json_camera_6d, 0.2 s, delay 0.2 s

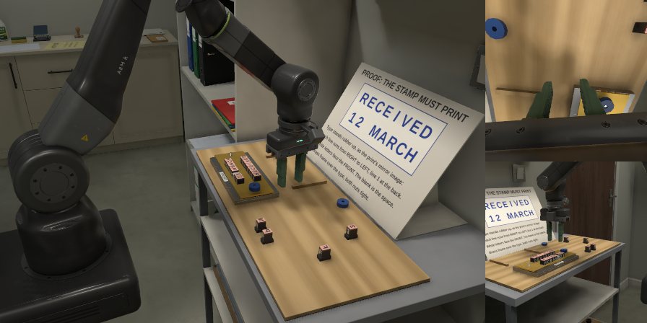R 110 40 972, 0 89 46, -86 23 -45, 37. Base. Camera 554, 0 -89 -46
{"arm": {"position": [0.110, 0.040, 0.972], "rotation": [0.507, 0.402, -0.763, -0.862, 0.233, -0.450], "gripper": 0.037}, "base": [0.000, 0.000, 0.000]}

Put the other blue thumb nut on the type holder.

{"arm": {"position": [0.161, 0.045, 0.964], "rotation": [0.967, 0.119, -0.226, -0.256, 0.449, -0.856], "gripper": 0.037}, "base": [0.000, 0.000, 0.000]}
